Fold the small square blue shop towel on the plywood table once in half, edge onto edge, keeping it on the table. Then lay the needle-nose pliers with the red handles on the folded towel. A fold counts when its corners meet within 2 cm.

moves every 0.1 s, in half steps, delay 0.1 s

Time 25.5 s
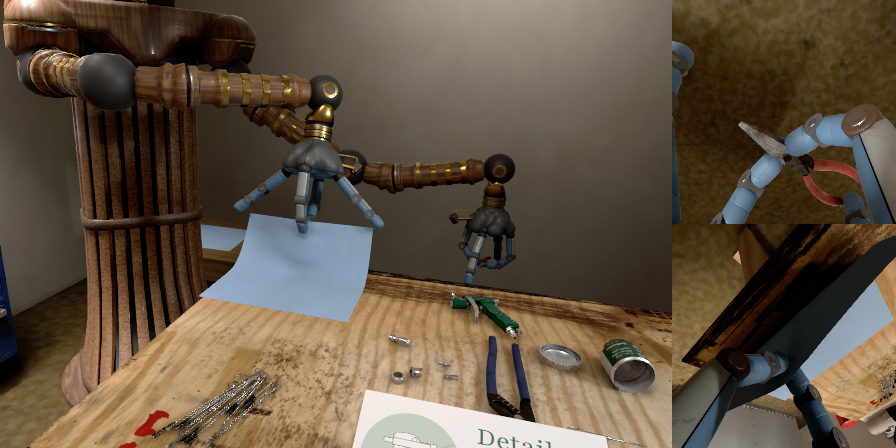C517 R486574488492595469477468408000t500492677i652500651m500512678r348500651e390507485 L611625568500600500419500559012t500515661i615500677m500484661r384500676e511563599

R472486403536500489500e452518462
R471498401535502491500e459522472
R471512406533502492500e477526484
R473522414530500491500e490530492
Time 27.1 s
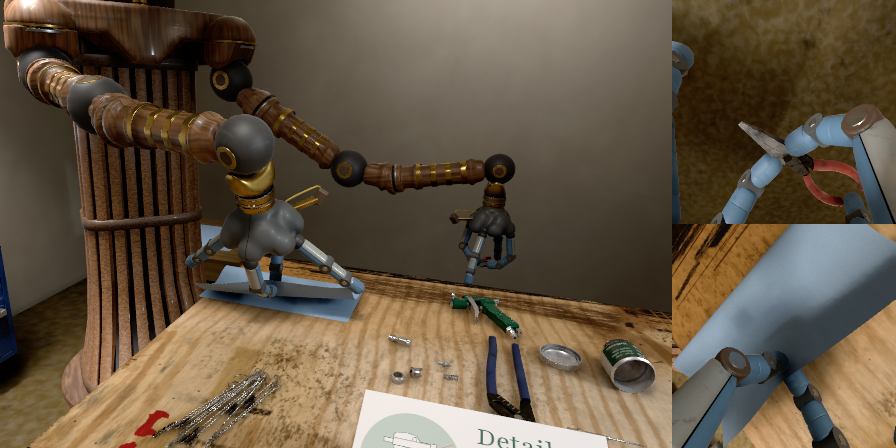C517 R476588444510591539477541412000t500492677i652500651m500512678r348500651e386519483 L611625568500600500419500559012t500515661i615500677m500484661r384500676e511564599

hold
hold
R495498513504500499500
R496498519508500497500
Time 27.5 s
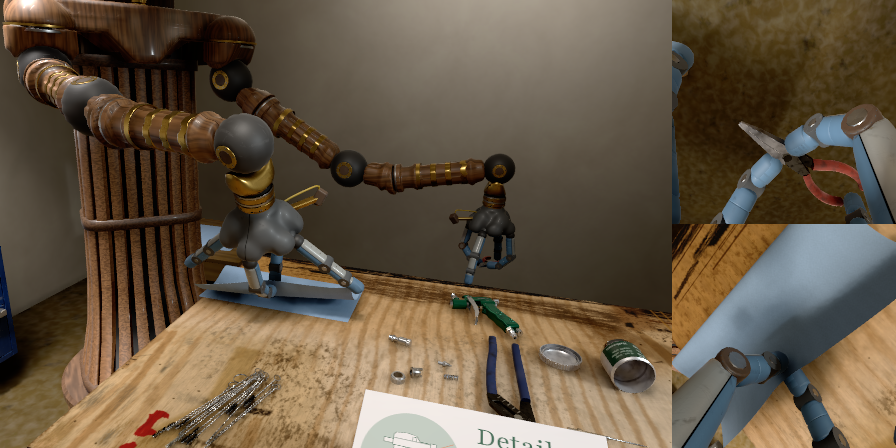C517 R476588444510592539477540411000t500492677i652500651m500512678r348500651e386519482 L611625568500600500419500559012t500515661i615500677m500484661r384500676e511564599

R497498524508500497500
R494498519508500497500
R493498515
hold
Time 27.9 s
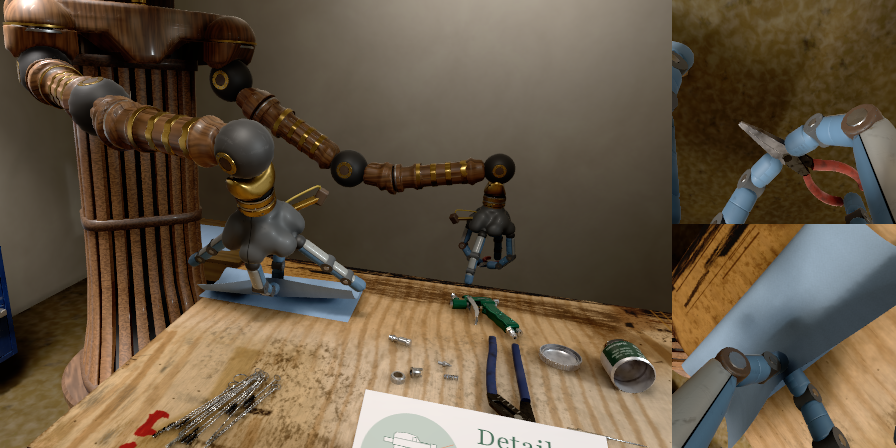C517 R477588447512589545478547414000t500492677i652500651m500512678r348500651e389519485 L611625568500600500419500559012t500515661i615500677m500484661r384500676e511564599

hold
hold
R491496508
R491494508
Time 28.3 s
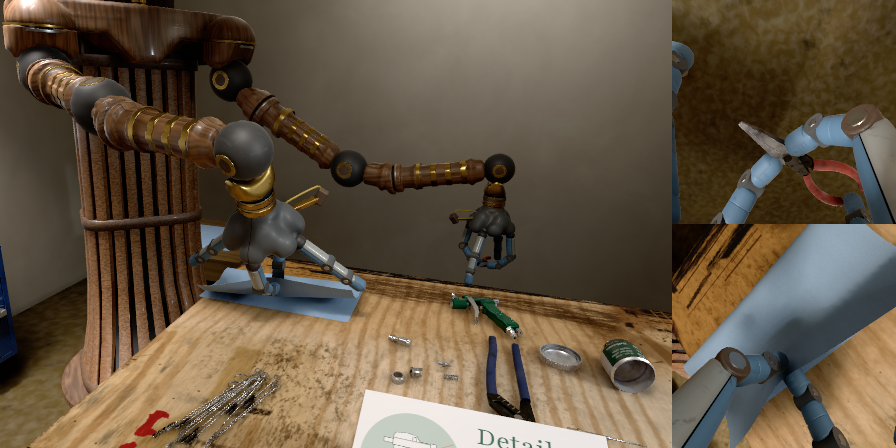C517 R477588448512589545478546414000t500492677i652500651m500512678r348500651e388519484 L611625568500600500419500559012t500515661i615500677m500484661r384500676e511564599

R492486510494500502500
R490476514488500504500
R490470517485500503500
R495468518483500504500
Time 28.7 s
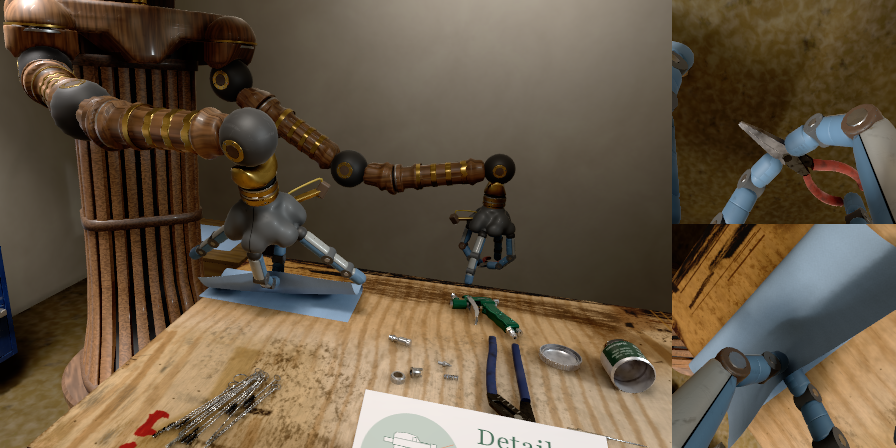C517 R476584449510592538477539411000t500492677i652500651m500512678r348500651e379521477 L611625568500600500419500559012t500515661i615500677m500484661r384500676e511564599

R503456532480500506500
R508444548473500507500e486468487
R512446567468500507500e494462492
R516454584467500508500
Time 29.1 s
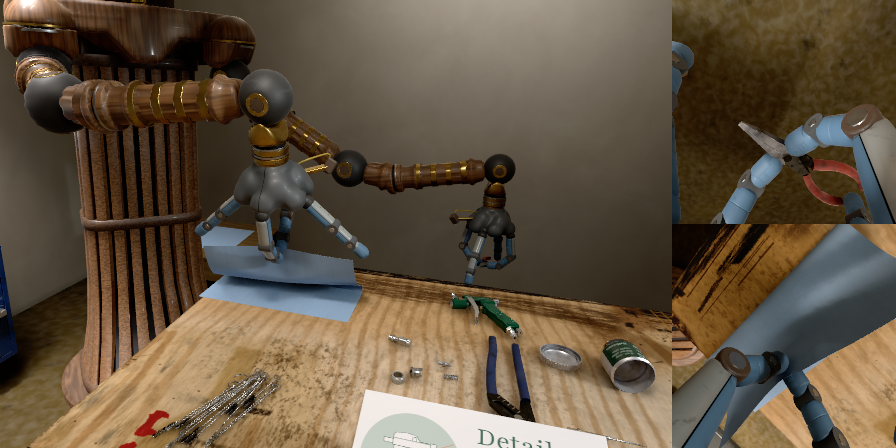C517 R478574458505598518475519405000t500492677i652500651m500512678r348500651e373515473 L611625568500600500419500559012t500515661i615500677m500484661r384500676e511563599

R520470593467500508500
R521484595468498510500
R521502595466498511500e554478536
R523514593465500509500e561480543
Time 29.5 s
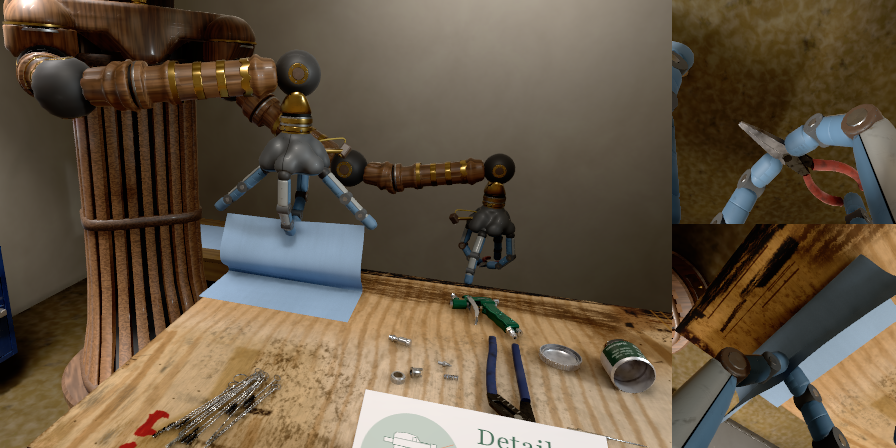C517 R483571478498600492475491403000t500492677i652500651m500512678r348500651e380509477 L611625568500600500419500559012t500515661i615500677m500484661r384500676e511563599

R519526587467500508500
R515532575471500508500
R511528555477500506500
R505522535485498503500
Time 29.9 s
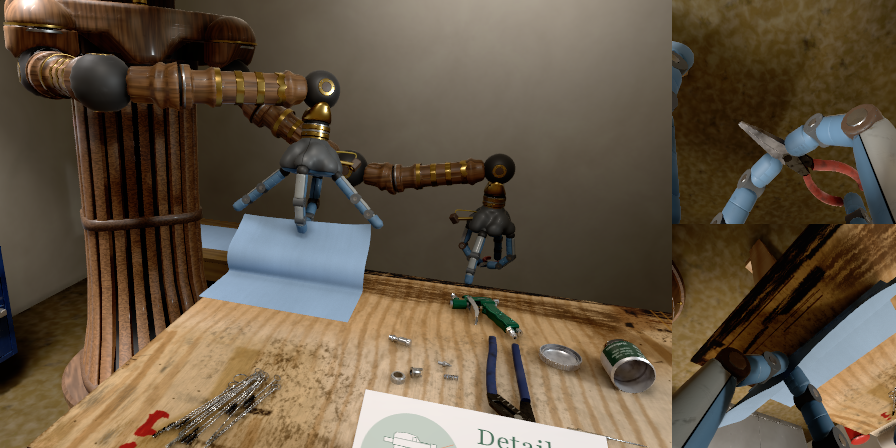C517 R487577494492595470476469408000t500492677i652500651m500512678r348500651e392509487 L611625568500600500419500559012t500515661i615500677m500484661r384500676e511564599

R500512517492498503500
R497504507498500501500
hold
hold
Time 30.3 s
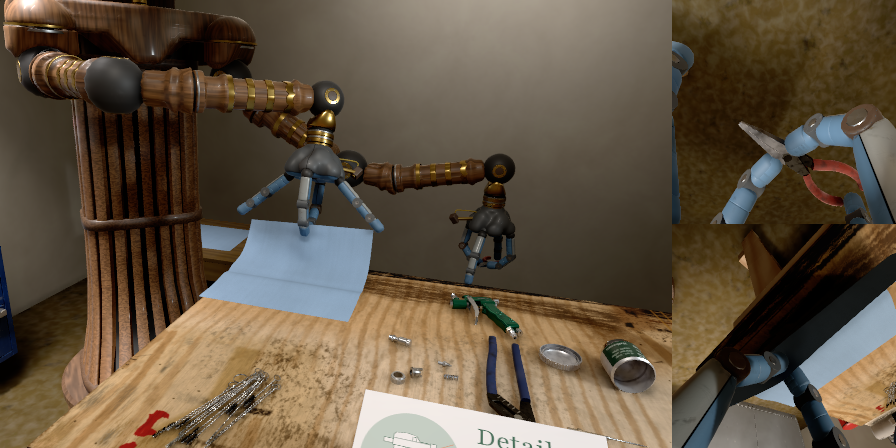C517 R487579496491594466477465409000t500492677i652500651m500512678r348500651e394509489 L611625568500600500419500559012t500515661i615500677m500484661r384500676e511564599

hold
hold
hold
hold
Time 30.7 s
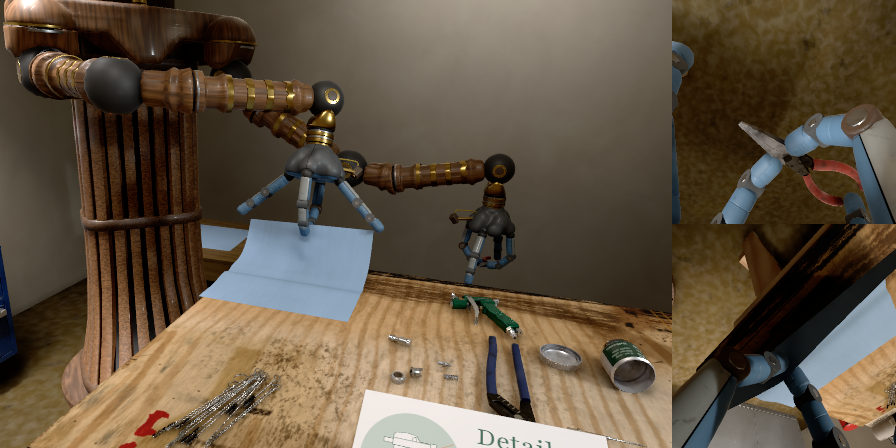C517 R488579496491594466477465409000t500492677i652500651m500512678r348500651e393509488 L611625568500600500419500559012t500515661i615500677m500484661r384500676e511564599

hold
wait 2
R496508483514500495500
R493516466526500492500
R486518449532500490500e459528465
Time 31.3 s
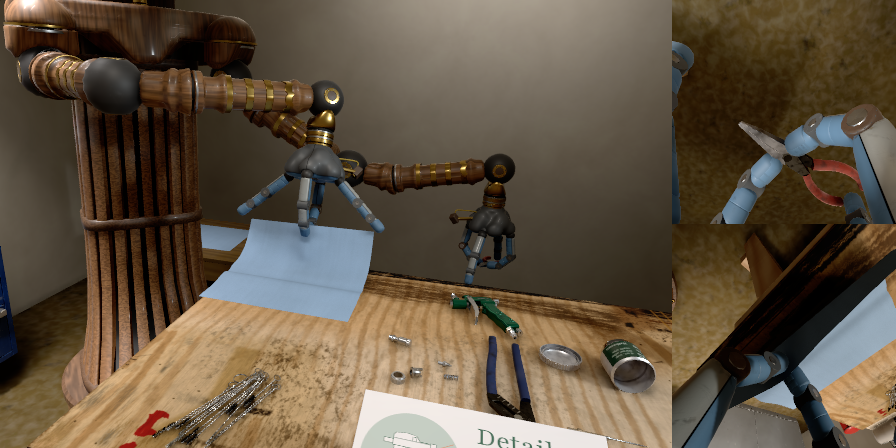C517 R488580495492595470477469408000t500492677i652500651m500512678r348500651e392510487 L611625568500600500419500559012t500515661i615500677m500484661r384500676e511564599

R483514444534500489500e456524465
R481508438535500491500
R480506436535500491500
R479502434535500491500
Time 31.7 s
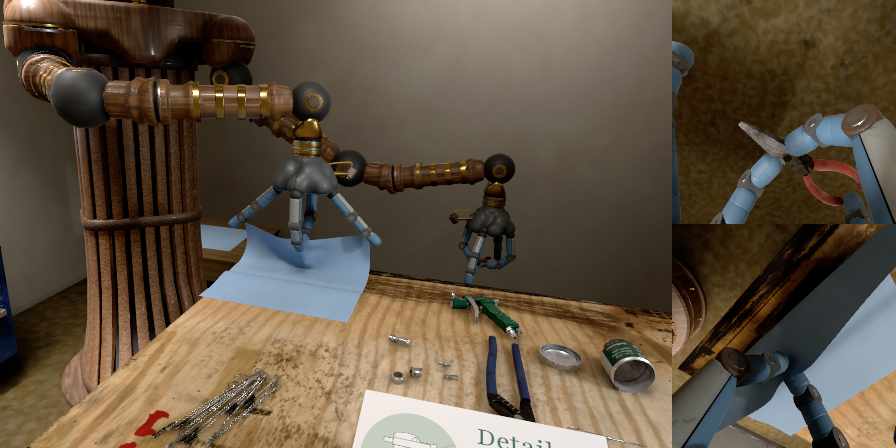C517 R485584481499600498475498403000t500492677i652500651m500512678r348500651e379518477 L611625568500600500419500559012t500515661i615500677m500484661r384500676e511564599

R479502434535500491500
R479506434536500489500
R479510434535500491500
R480508436530500491500
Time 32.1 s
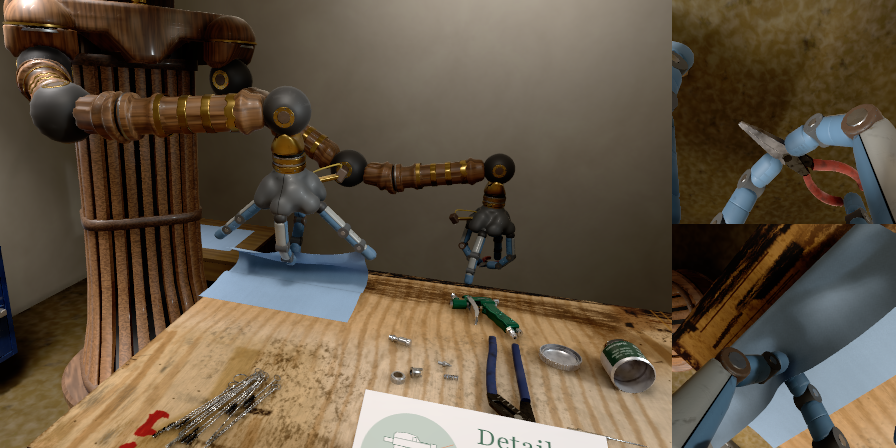C517 R481585467506596526477527406000t500492677i652500651m500512678r348500651e375524475 L611625568500600500419500559012t500515661i615500677m500484661r384500676e511564599

R484510441528500491500
R483510446522502492500
R483508454514502495500
R487502475506500498500
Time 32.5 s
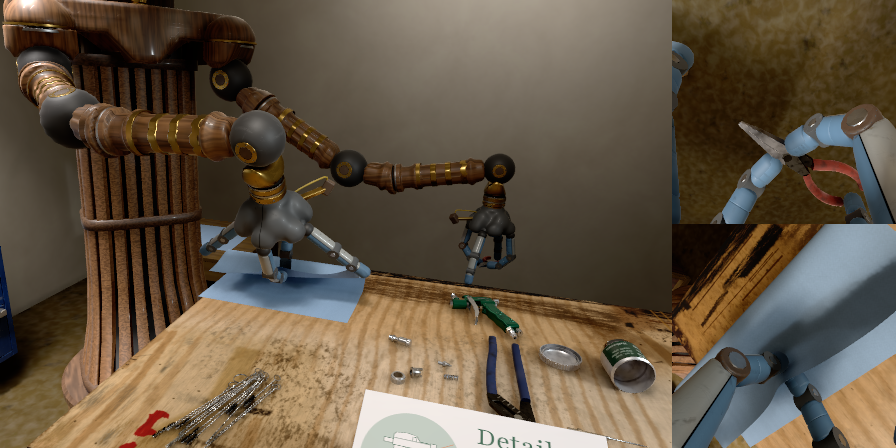C517 R478587455512589545478546414000t500492677i652500651m500512678r348500651e381523480 L611625568500600500419500559012t500515661i615500677m500484661r384500676e511564599

R494498495
hold
hold
hold
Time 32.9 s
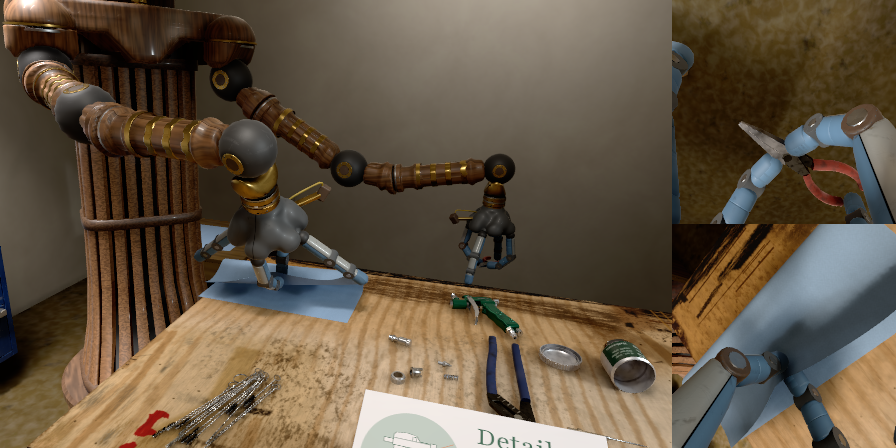C517 R478587452512588546479548415000t500492677i652500651m500512678r348500651e383522481 L611625568500600500419500559012t500515661i615500677m500484661r384500676e511564599

hold
R492498506
hold
hold
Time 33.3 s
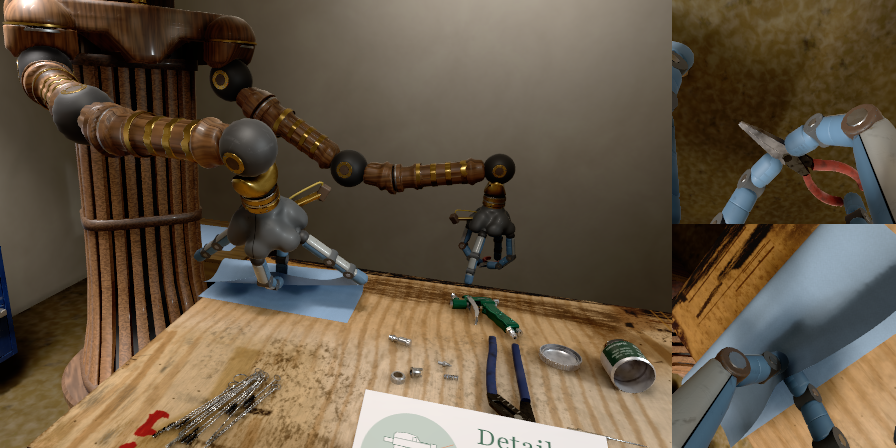C517 R477588453512588546479547414000t500492677i652500651m500512678r348500651e382523480 L611625568500600500419500559012t500515661i615500677m500484661r384500676e511564599

hold
hold
R494500495
R491500487499500503500
R490500492
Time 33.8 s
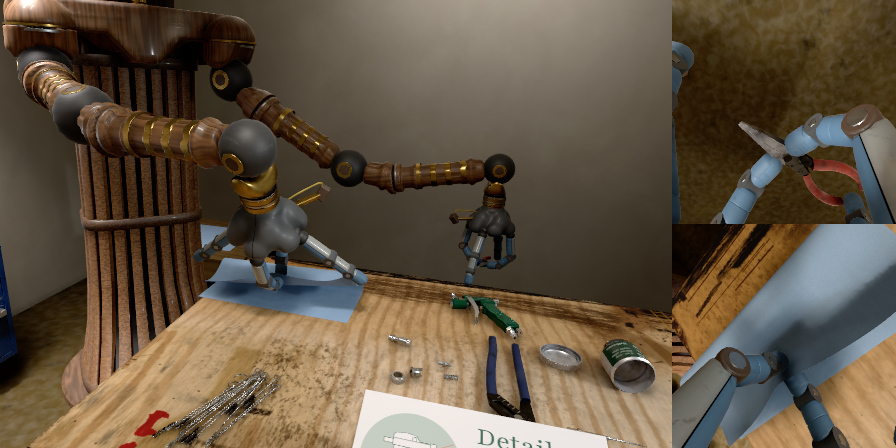C517 R477588452512588546479547415000t500492677i652500651m500512678r348500651e383522481 L611625568500600500419500559012t500515661i615500677m500484661r384500676e511564599

hold
hold
hold
hold
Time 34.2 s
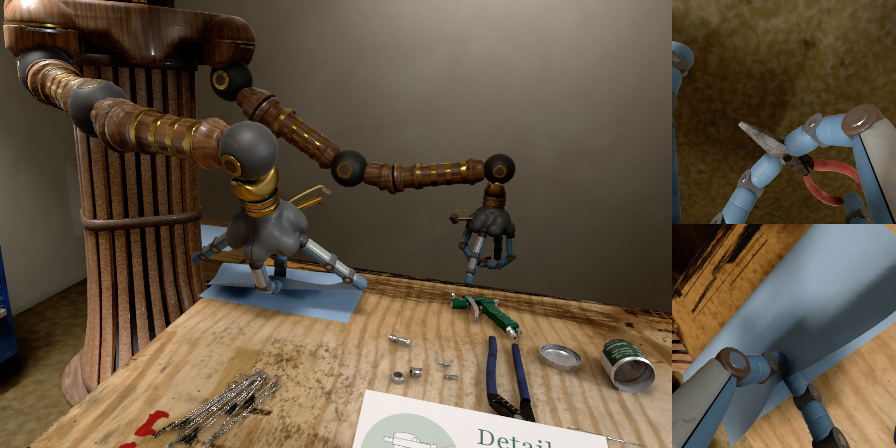C517 R477588450511588546478547415000t500492677i652500651m500512678r348500651e387520484 L611625568500600500419500559012t500515661i615500677m500484661r384500676e511564599

hold
R490496510
hold
hold
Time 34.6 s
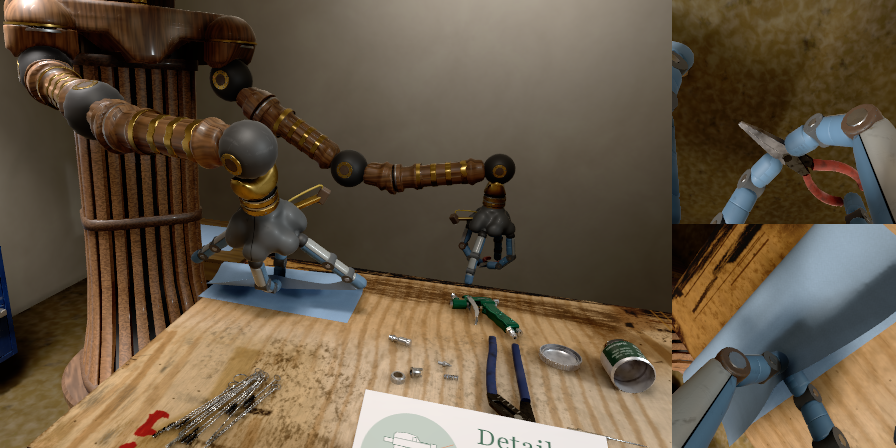C517 R477588450511588545478547414000t500492677i652500651m500512678r348500651e385521482 L611625568500600500419500559012t500515661i615500677m500484661r384500676e511564599

hold
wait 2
Rt500491502i494500506m500504502r506500506
Rt500483502m500511502
Rt500478501m501518502
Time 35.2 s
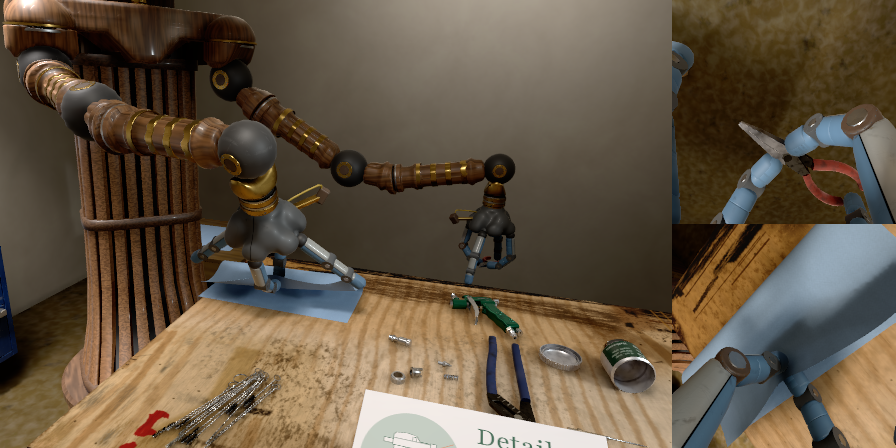C517 R477588450511588546478547414003t500488678i650500654m500511677r350500654e385521482 L611625568500600500419500559012t500515661i615500677m500484661r384500676e511564599

Rt500489500m500512501
Rt500498500i499500501m500505500r501500501
hold
hold
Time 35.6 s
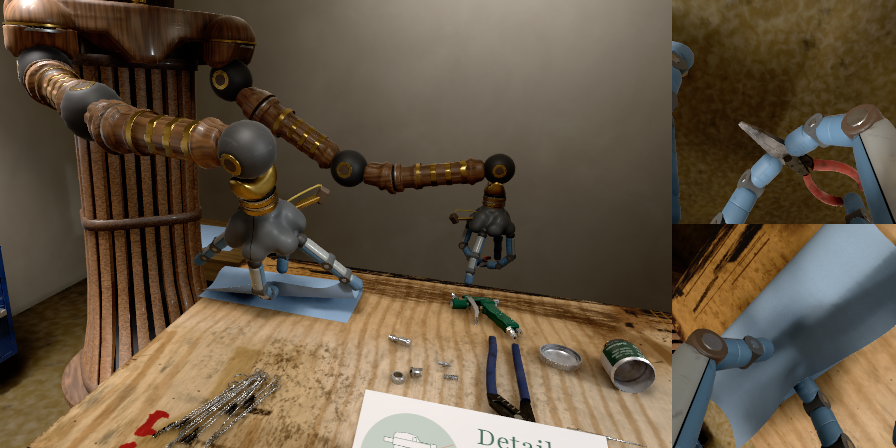C517 R477588450511588546478547414032t500474679i647500657m500525679r353500657e385521482 L611625568500600500419500559012t500515661i615500677m500484661r384500676e511564599

R492496503501500497500
R492496498
R491498494497500499500
R490496492493500500500
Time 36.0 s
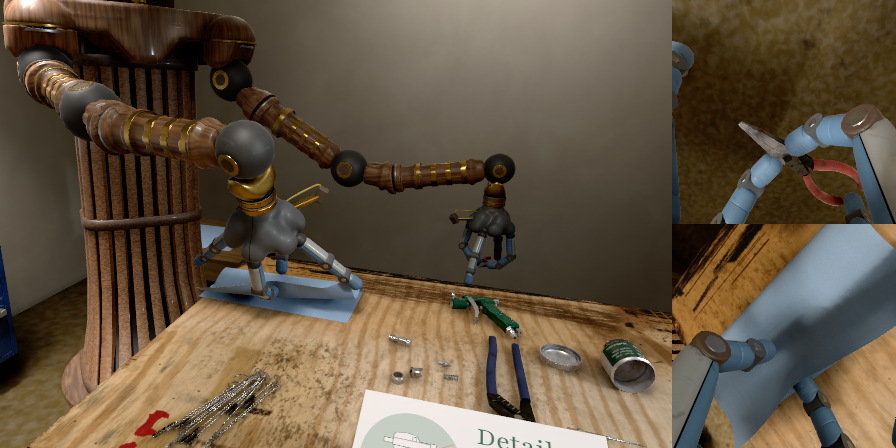C517 R477588449512588546479547415031t500475679i646500657m500525679r354500657e386521483 L611625568500600500419500559012t500515661i615500677m500484661r384500676e511564599

R488490486487500502500
R484486477482500505500
R485476471475500505500
R487466470468502507500e479472483
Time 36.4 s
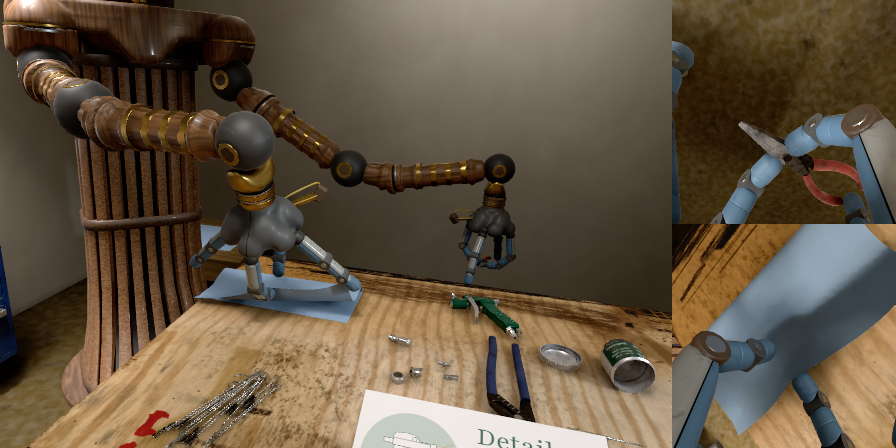C517 R475586444509593535477537410031t500475679i646500657m500525679r354500657e381519479 L611625568500600500419500559012t500515661i615500677m500484661r384500676e511564599

R486446473467502508500
R490430478467500508500
R492422488468500507500
R493430497471500508500
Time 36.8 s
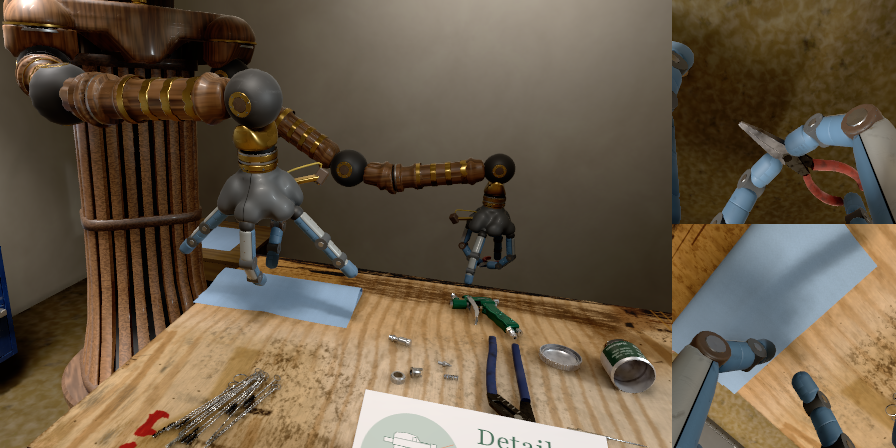C517 R473574437503599511475511404031t500475679i646500657m500525679r354500657e375510474 L611625568500600500419500559012t500515661i615500677m500484661r384500676e511564599

R496458501483500504500
hold
R496500501500500500500
R496500501
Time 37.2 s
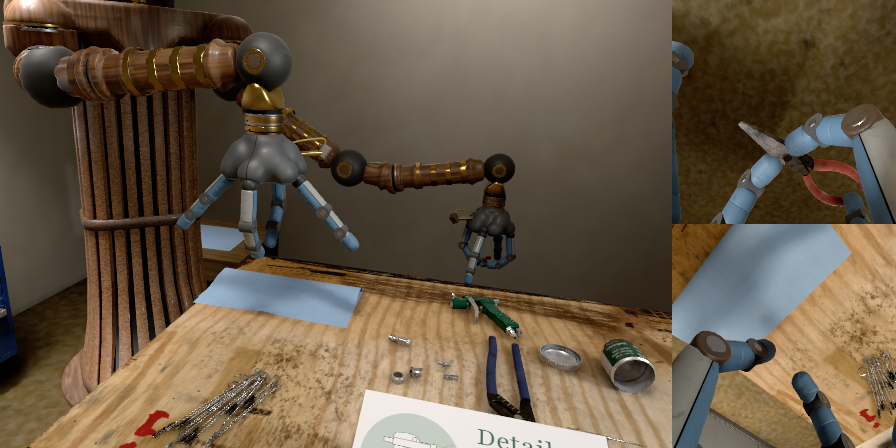C517 R473567437501600500475500403031t500475679i646500657m500525679r354500657e374507473 L611625568500600500419500559012t500515661i615500677m500484661r384500676e511564599

R494498502 L493492497
R482500502500498500500e496498498 L481476486500506500500e504494495
R469506504500494500500 L468460471500512500500e489508484
R456508503500492500500 L452444455500516500500
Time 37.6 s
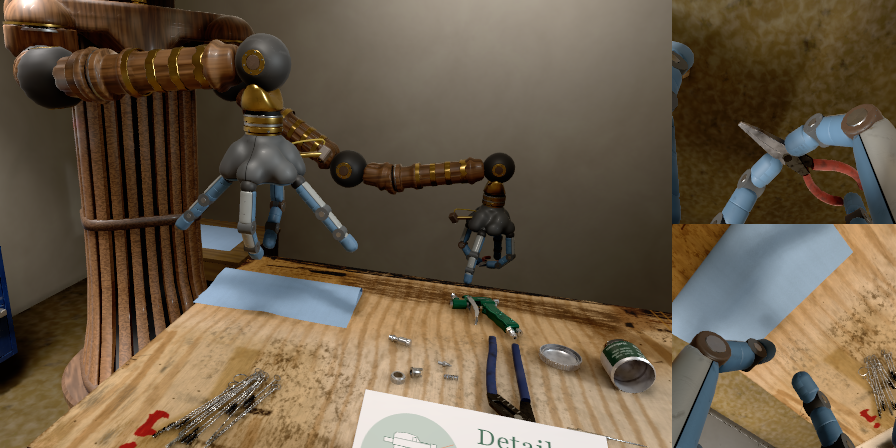C517 R471567437500600500476500403031t500475679i646500657m500525679r354500657e370507471 L609622566500600500421500562012t500515661i615500677m500484661r384500676e509566598

R451512502500492500500 L440434442500520500500
R448510502502492499500 L439422435502522499500
R450510505503492501500e461510483 L444424439502520499500
R466506504 L472438459499512498500e484480441
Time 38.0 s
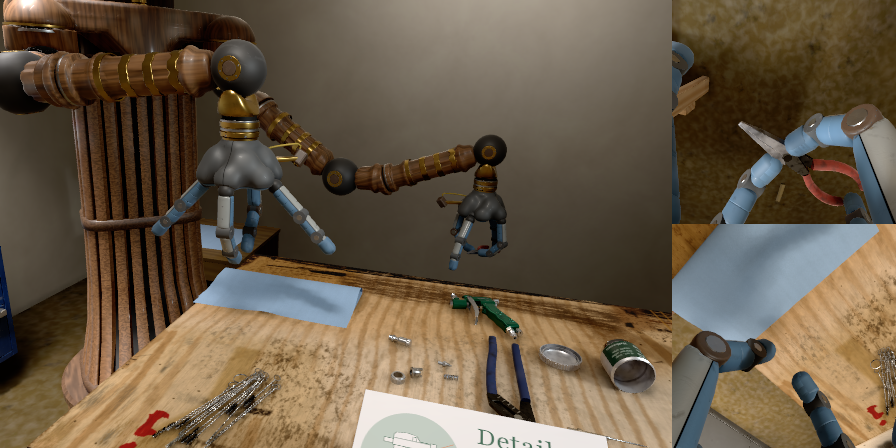C517 R460570437501600500482500402031t500475679i646500657m500525679r354500657e358510465 L597607553501600500431501573012t500515661i615500677m500484661r384500676e504569591

R485502503500498500500 L493466483499506498500e477472417
R494502502 L489494491499504503500e468472411
R493500500 L478504493503504505500e470478431
R491500501 L480498492e483484461
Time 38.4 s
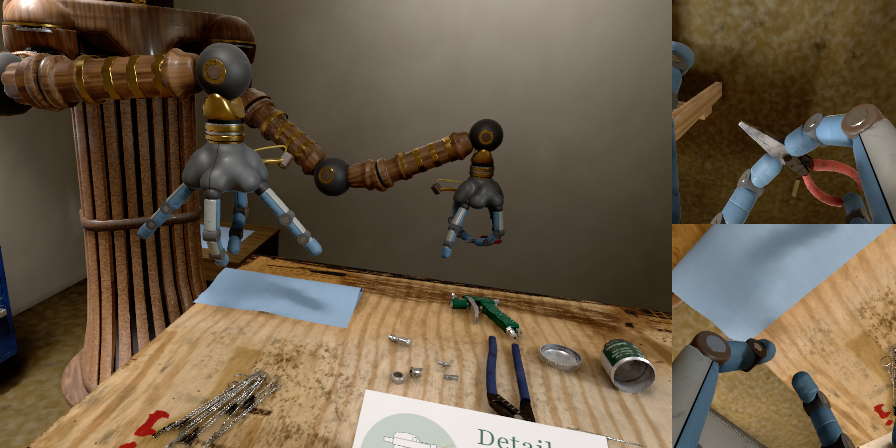C517 R458571437501600500484500401031t500475679i646500657m500525679r354500657e356510464 L594602549501600498435502576012t500515661i615500677m500484661r384500676e497566575

R489498502500498500500 L485490493503502501500e494488480
R489498502 L488488494502502499500e498490487
R491500501 L491488494502502499500e499492491
R491500501 L492488491502502499500
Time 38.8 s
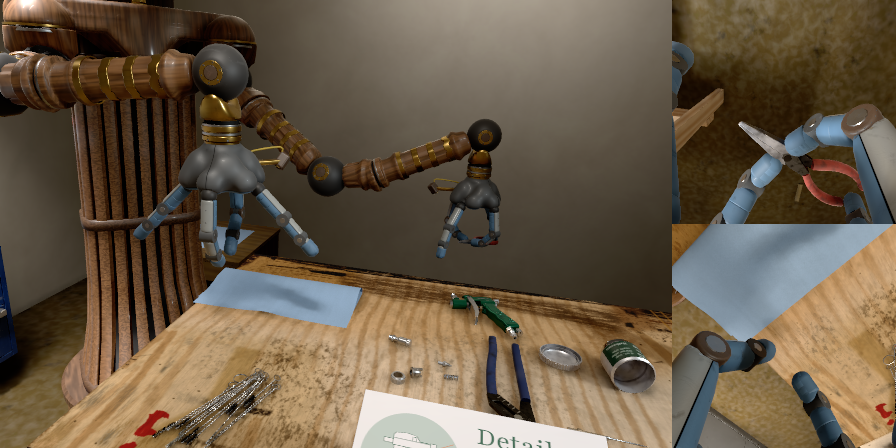C517 R456571437500600500485500401031t500475679i646500657m500525679r354500657e354510464 L591601547500600500437500577012t500515661i615500677m500484661r384500676e495565572

R491500501 L490488492500504500500
R491500501500498500500 L490488492
R491500501 L491486494500502500500e497488485
R491498501 L491486494e494486480
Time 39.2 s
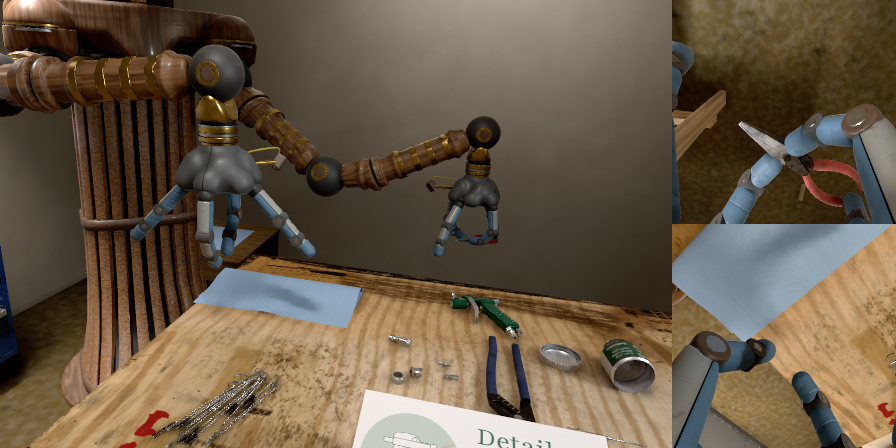C517 R455572437500600500486500401031t500475679i646500657m500525679r354500657e353511463 L590599545500600500438500579012t500515661i615500677m500484661r384500676e494564570

R491498501 L490488492502502499500e494488480
R491500501 L490490492502504499500e493488483
R491500501500498500500 L490488492e494488485
R491500501 L488488494500502500500e494488485
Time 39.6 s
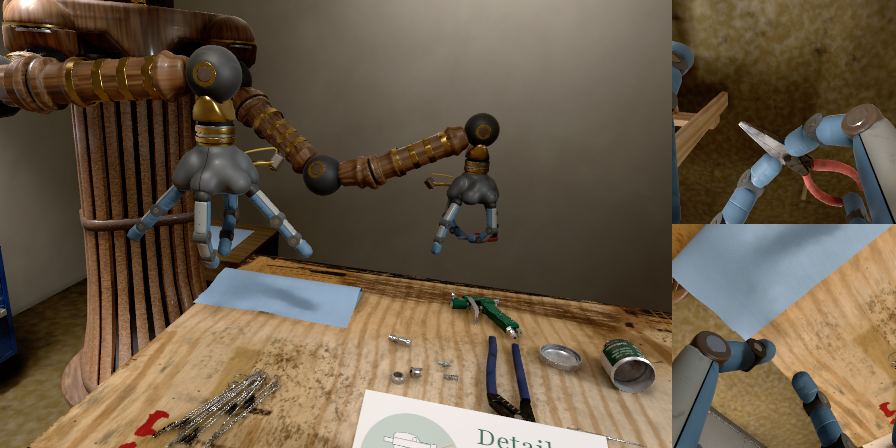C517 R453572437500600500486500401031t500475679i646500657m500525679r354500657e351511463 L588597544500600500440500580012t500515661i615500677m500484661r384500676e492563566

R484502501500498500500 L479480483500506500500e486482469
R468506503500496500500 L457460459500514500500e460466435
R452510504500492500500 L433444434502520499500e439452411
R442512501502492499500 L419444422502522499500e430452412
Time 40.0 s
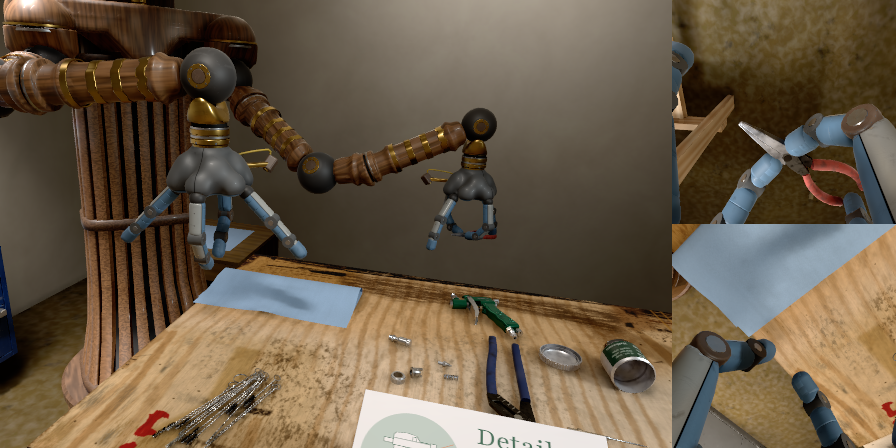C517 R449573438500600500489500401031t500475679i646500657m500525679r354500657e345512461 L582592537500600499446501584012t500515661i615500677m500484661r384500676e484557554

R443512503502492499500 L417452419503524501500e429458425
R447512505500490500500 L416464417503524501500e430466437
R450512505501490502500 L416474417503524501500e424468443
R449514504501492502500 L414484418502522499500e418460440
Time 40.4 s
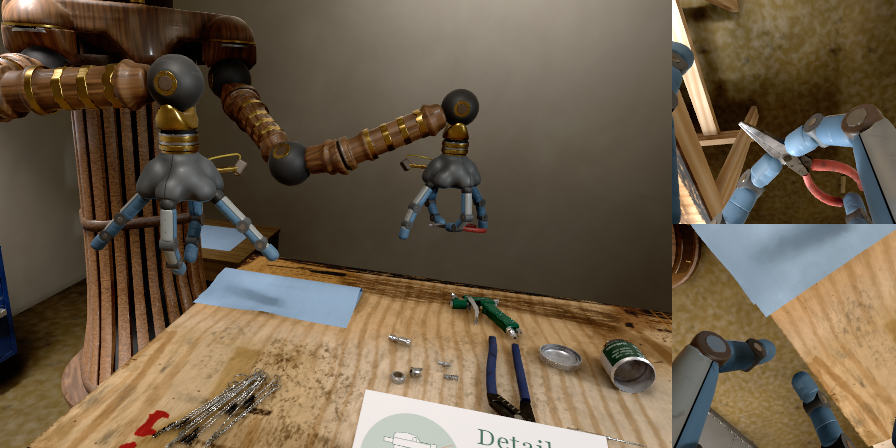C517 R437576438501600500496500400031t500475679i646500657m500525679r354500657e333515459 L564583519500600500462500592012t500515661i615500677m500484661r384500676e467550539

R449518504500492500500 L413490416500522500500e409444439
R449522504500492500500 L410492416501524502500e404432442
R453526503501492502500 L410494416502524499500e409428449
R462534504501492502500 L410496419502522499500e410424458
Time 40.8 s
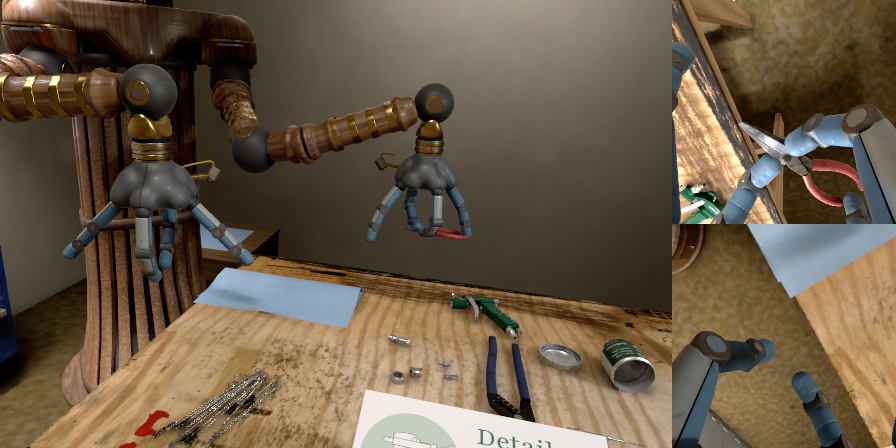C517 R426581438500600500503500400031t500475679i646500657m500525679r354500657e322519458 L545581500500600500479500598012t500515661i615500677m500484661r384500676e445537526

R471540503500492500500 L409498422500522500500e421438470
R478546503500492500500 L409498424500524500500e434476485
R485546503500492500500 L410498429502524499500e442500494
R492540503 L406500431500522500500e446504496
